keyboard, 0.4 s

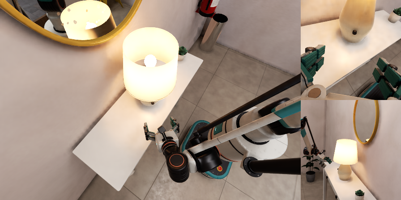R 55 658 200, -19 59 78, 97 0 24, 120. Camera 1572, 2 89 45, 100 -2 0

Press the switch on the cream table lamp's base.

esc
